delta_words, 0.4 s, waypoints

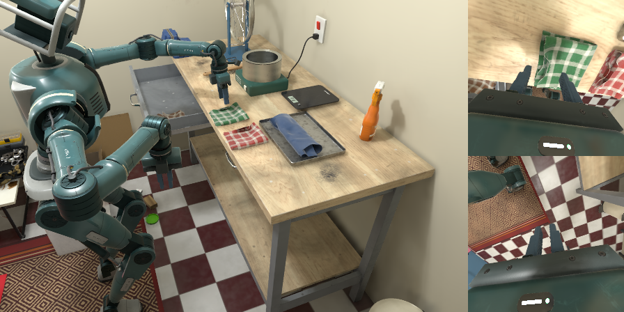R -218 725 805, 0 100 0, 99 0 17, 16. L -50 703 1316, 11 99 -5, 34 -8 -94, 56. Base. Camera 1647, -1 61 79, 100 1 0

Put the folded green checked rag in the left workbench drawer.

L right 1 down 50 near 4 tipaway 0 B500500500
